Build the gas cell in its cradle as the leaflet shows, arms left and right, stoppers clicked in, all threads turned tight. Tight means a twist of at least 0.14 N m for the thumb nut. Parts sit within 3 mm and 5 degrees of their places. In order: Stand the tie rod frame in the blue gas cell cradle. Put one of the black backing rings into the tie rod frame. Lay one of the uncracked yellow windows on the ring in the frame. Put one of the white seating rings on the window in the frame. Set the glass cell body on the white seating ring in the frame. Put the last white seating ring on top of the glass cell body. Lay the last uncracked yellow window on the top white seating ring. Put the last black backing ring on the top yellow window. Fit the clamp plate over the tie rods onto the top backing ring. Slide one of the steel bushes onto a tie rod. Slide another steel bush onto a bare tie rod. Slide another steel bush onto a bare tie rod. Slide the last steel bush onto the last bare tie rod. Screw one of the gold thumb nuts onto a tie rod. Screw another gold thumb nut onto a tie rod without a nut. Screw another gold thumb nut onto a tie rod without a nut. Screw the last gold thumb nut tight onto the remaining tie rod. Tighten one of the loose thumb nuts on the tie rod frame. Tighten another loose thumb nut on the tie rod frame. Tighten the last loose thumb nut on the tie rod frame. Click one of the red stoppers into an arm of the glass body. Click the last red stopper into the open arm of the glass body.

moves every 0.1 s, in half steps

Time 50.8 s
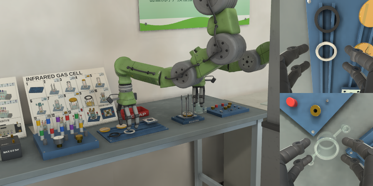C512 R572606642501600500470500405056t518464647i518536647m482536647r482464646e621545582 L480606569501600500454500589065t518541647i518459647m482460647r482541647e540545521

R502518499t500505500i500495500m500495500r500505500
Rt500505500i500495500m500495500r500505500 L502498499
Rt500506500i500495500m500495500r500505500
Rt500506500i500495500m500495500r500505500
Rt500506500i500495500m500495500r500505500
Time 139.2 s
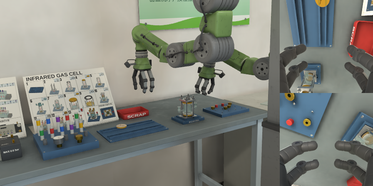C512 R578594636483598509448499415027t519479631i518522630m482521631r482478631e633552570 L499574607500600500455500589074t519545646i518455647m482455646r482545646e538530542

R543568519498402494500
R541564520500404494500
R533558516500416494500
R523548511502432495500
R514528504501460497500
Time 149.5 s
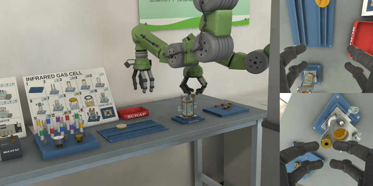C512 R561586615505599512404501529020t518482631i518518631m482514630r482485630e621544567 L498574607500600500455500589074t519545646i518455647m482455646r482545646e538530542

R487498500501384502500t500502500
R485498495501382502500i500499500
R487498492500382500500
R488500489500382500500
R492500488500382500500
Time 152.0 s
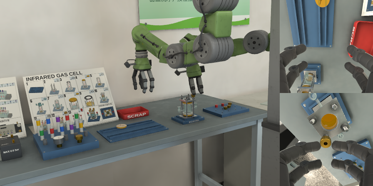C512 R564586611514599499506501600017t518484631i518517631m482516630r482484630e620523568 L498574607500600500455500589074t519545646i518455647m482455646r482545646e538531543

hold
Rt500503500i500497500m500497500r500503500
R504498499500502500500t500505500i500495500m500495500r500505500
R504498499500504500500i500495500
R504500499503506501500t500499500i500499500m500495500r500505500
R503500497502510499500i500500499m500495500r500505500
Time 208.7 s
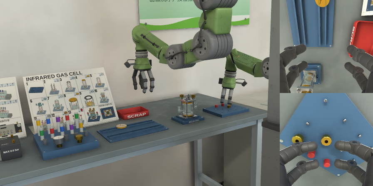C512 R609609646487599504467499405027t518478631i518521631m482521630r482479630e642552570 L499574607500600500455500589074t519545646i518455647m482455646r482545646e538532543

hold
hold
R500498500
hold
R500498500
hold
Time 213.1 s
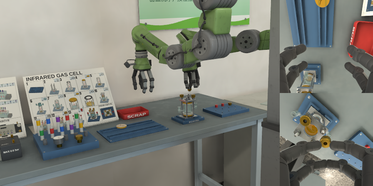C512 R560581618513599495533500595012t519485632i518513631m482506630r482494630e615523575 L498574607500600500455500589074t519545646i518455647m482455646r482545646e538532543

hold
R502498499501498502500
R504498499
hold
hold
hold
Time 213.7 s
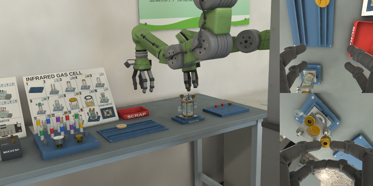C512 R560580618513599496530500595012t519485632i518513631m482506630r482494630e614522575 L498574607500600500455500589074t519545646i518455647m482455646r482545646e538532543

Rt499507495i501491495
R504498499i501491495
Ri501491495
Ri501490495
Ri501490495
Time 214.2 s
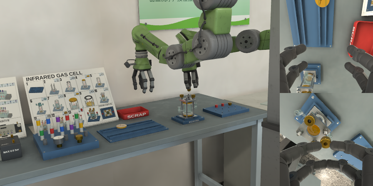C512 R560580618513599496530500595012t518485631i518513631m482506630r482494630e615522575 L498574607500600500455500589074t519545646i518455647m482455646r482545646e538532543

Ri501490495
R501502497t501506496i501490495
R499506498i501490494
R497508499499500498500i501490494
R498510501i501490494
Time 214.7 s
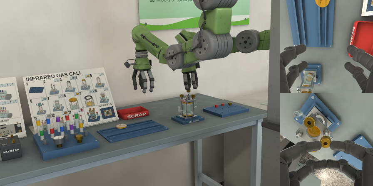C512 R560582618514599495530500595012t519485631i518513631m482506630r482494630e614523575 L499574607500600500455500589074t519545646i518455647m482455646r482545646e538532543

R498510501i501490495
R500510500i502490495
R502508499i502490495
R504508499i502490495
R503508497i502490495
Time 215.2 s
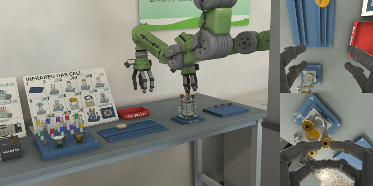C512 R559585618514599495530500595012t519485631i518513631m482506630r482494630e613524575 L498574607500600500455500589074t519545646i518455647m482455646r482545646e538532543

R503510497i502490494
R502508499i502490494
R502506499i502490494
Ri502490495
Ri502490495
Ri502490495
Ri502490495
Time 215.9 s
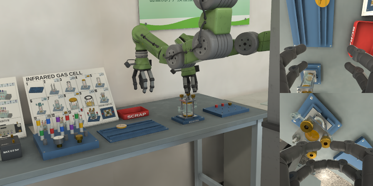C512 R559586618513599495530500595012t519485631i518514631m482506630r482494630e613525575 L499574607500600500455500589074t519545646i518455647m482455646r482545646e538532543

R501502496500514500500t499508496i502488493m500491494r500509494
R499500490500558500500t499509495i502486492m500489493r500511493
R495500485500598500500i502486492
R492500484500618500500i502486491
R489500487500622500500i502486491
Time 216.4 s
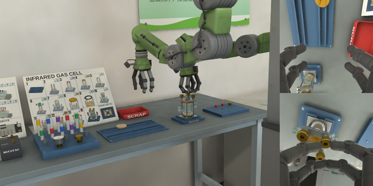C512 R558586616509599489577500563012t518485631i518514631m482506630r482494630e614528576 L498574607500600500455500589074t519545646i518455647m482455646r482545646e538532543

R486500490500622500500i502486491
R485500495500622500500i502486491
R487500498498622501500i502486491
R486500503498622501500i502486491
R487500507500622500500i502486491
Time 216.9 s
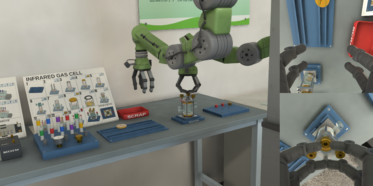C512 R553586615494599487592500461012t518485631i518514631m482506630r482494630e616537575 L498574607500600500455500589074t519545646i518455647m482455646r482545646e538532543

R491500510500622500500i502486491
R494500513498624501500i502486491
R496500514498624501500i502486491
R499502515500624500500i502486491
R503502516500622500500i502486491
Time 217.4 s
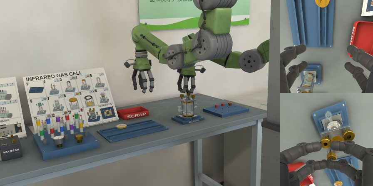C512 R550586619486599499508500400012t518485631i518514631m482506630r482494630e618544573 L498574607500600500455500589074t519545646i518455647m482455646r482545646e538532543

R507502514500622500500i502486491
R511500513500622500500i502486491
R515502512500622500500i502486491
R518502509500622500500i502486491
R519502506500622500500i502486491
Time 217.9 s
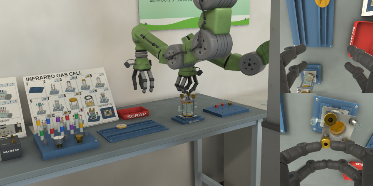C512 R552586623492599512415500447012t518485631i518514631m482506630r482494630e617546572 L498574607500600500455500589074t519545646i518455647m482455646r482545646e538532543

R520502502500622500500i502486491
R521502499500622500500i502486491
R521502495500622500500i502486491
R520502491500622500500t501508496i502485491
R517502488500622500500i502485491
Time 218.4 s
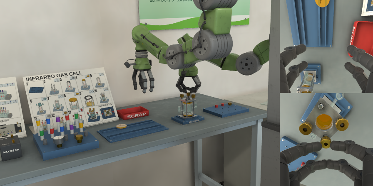C512 R557586624507599513414500550012t518486631i518514631m482506630r482494630e614546573 L499574607500600500455500589074t519545646i518455647m482455646r482545646e538532543

R516502484500622500500i501485491
R512502481500622500500i501485491
R508500480500622500500i501485491
R504500482500608500500i502485491
R502500487500564500500i502485491
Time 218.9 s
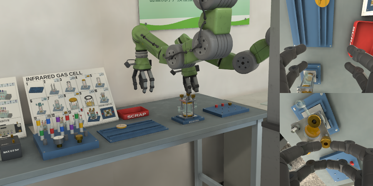C512 R560586620514599500502499600012t518486631i518514631m482506630r482494630e612544576 L499574607500600500455500589074t519545646i518455647m482455646r482545646e538532543

Ri502485491
Ri502485491
Ri502485491
R501500497497500499500t500505498i501490495m500493496r500507496
Rt500501499i500497499m500498499r500502499
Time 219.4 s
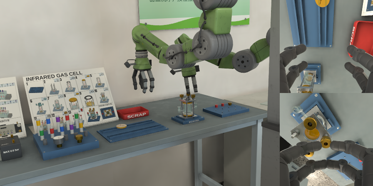C512 R560586619514599498512500599012t519486631i518514631m482506630r482494630e612544576 L499574607500600500455500589074t519545646i518455647m482455646r482545646e538532543

R502498499500484500500t500499500i500501500m500501500r500499500
R501498504500442500500t500498500i500502500m500502500r500498500
R500498511500402500500t500497500i500503500m500502500r500498500
R496498514500384500500t500497500i500503500m500502500r500498500
R496498512500382500500i500503500m500504500r500496500
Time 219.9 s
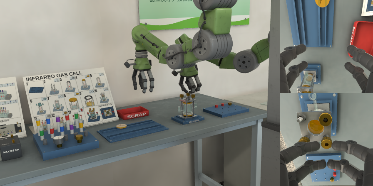C512 R559586622512599507447501585019t518482631i518517631m482509630r482492630e612544575 L498574607500600500455500589074t519545646i518455647m482455646r482545646e538532543

R493498511500384500500t500501500i500501500m500507500r500492500
R491498510501384502500t500501500i500499500
R487498507501382502500m500505501
R486498503501382502500r500498501e514496493 Le499502503
R485498499500384500500
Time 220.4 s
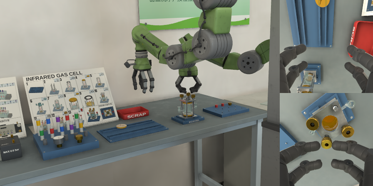C512 R555586624499599514400500496018t519483631i518517631m482516631r482484630e616545572 L499574607500600500455500589074t519545646i518455647m482455646r482545646e538532543

R486500496500384500500
R488500491501382502500
R490498489501382502500t500501500
R491498486501382502500
R493498486500382500500
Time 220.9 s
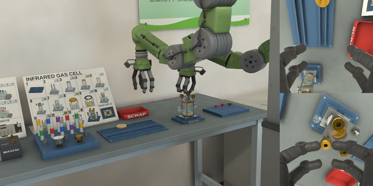C512 R551586621487599506454500411017t519484631i518517631m482516631r482484631e619544572 L499574607500600500455500589074t519545646i518455647m482455646r482545646e538532543

R497498484500384500500
R500498483500384500500
R504498482501382502500
R509498482501382502500
R511498483500382500500
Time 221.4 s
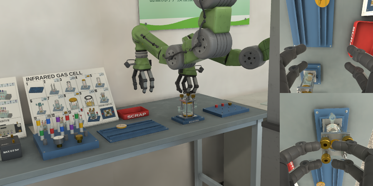C512 R551586617488599492554500416017t519484631i518517631m482516631r482484631e618540574 L498574607500600500455500589074t519545646i518455647m482455646r482545646e538532543

R512498487500382500500
R515498488500382500500
R516498492500382500500
R517498494500382500500
R519498500500382500500
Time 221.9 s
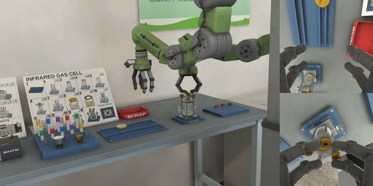C512 R555586615501599486600500505017t519484631i518517631m482516631r482484631e615532576 L498574607500600500455500589074t519545646i518455647m482455646r482545646e538532543

R520500502500382500500
R517498505500382500500
R515498507500382500500
R512498511501382502500
R511500513500382500500
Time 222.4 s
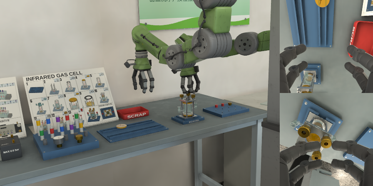C512 R559586617513599494545500589017t519484631i518517631m482516631r482484631e614525575 L498574607500600500455500589074t519545646i518455647m482455646r482545646e538532543

R508498512500396500500
R505498507500438500500
hold
hold
hold
Rt500504500i500496500m500496500r500504500
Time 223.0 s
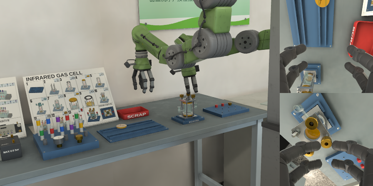C512 R560586619514599499508500600017t519484631i518517631m482516631r482484631e613523574 L498574607500600500455500589074t519545646i518455647m482455646r482545646e538532543

R504500499500502500500t500505500i500495500m500495500r500505500
R503500497500504500500i500494500m500495500r500505500
R503500497500506500500t500499500i500499500m500495500r500505500
R503500497500510500500i500499499m500495500r500505500
R502502495500522500500m500495500r500505500
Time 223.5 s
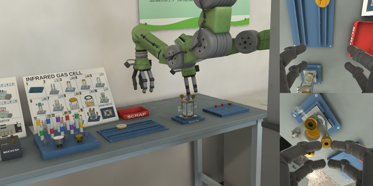C512 R559586619514599498514500599013t518486631i518515631m482509631r482492631e613523575 L498574607500600500455500589074t519545646i518455647m482455646r482545646e538532543

R501500491500560500500m500495500r500505500e498498507 Le499502503
R497500486500598500500t500504498i500494497m500497497r500503497
R494500483500618500500i500493497m500496497r500504497
R491500486500624500500t500506497i500492496m500495496r500505496
R488500489500624500500i500491496m500495497
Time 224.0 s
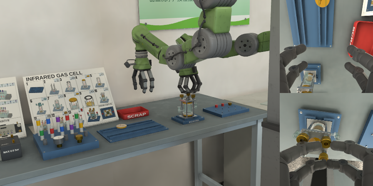C512 R557586615507599487587500549012t518486631i518514631m482506630r482494630e614526576 L498574607500600500455500589074t519545646i518455647m482455646r482545646e538532543

R487500494500624500500t500507497i500490496m500494497r500506497
R486500496500624500500i500490495m500493496r500507496
R485500501500624500500t500508496i500489494
R487502505500624500500i500488493m500492495r500508495
R488502508500626500500
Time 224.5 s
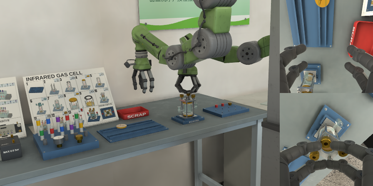C512 R552586616492599488583500445012t518486631i518514631m482506629r482494630e617535575 L498574607500600500455500589074t519545646i518455647m482455646r482545646e538532543

R491502512500626500500t500509495i500486492m500491494r500510494
R494502513500624500500
R499502515500624500500t500510495i500485492m500490494
R503502516500624500500
R507502514500624500500
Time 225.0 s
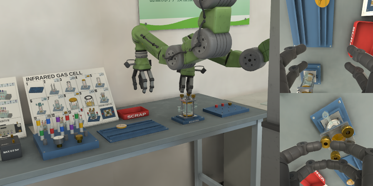C512 R550586620486599502487500401012t518486631i518514631m482506629r482494630e619542573 L498574607500600500455500589074t519545646i518455647m482455646r482545646e538532543

R509502514500624500500
R513502512500624500500
R516502509500624500500
R520502508500624500500
R520504503500624500500
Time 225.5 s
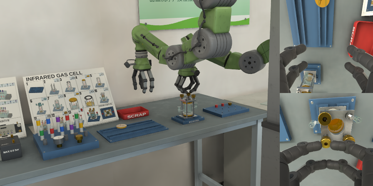C512 R553586624495599513406499467012t518486631i518514632m482506629r482494630e618544572 L498574607500600500455500589074t519545646i518455647m482455646r482545646e538532543

R522504501500624500500
R522504497499624498500
R520502491499624498500
R519502487501624497500
R516502484501624497500
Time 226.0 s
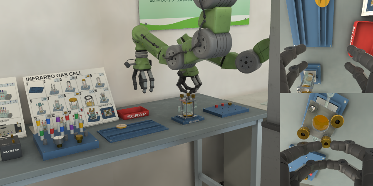C512 R558586623510599510428500570012t518486632i518514632m482506629r482494630e614544573 L499574607500600500455500589074t519545646i518455647m482455646r482545646e538532543

R513502483500624500500
R510502480500624500500
R506502481500616500500
R504502486499576498500
R502502493499530498500
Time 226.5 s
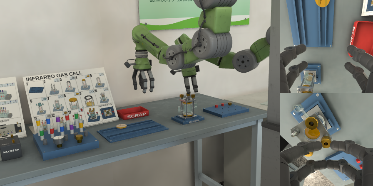C512 R560586619514599499509500600012t518486632i518514632m482506629r482494630e612543576 L499574607500600500455500589074t519545646i518455647m482455646r482545646e538532543

hold
hold
R503500497t500507495i500488493m500492495r500508495
R504500499500490500500t500503498i500496498m500497498r500503498
R501500504500452500500t500499500i500501500m500501500r500499500
R501500510500410500500t500498500
